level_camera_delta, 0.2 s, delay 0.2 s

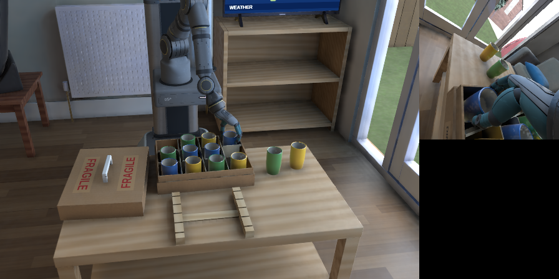R 78 723 1284, 0 100 0, 81 1 -59, 52, tips 13 6 105, 18 71 105, 3 70 106. Base. Camera 1256, 0 49 87, 100 0 0

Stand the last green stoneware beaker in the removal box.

R500500500500500500513t500494500i500507500m500509500
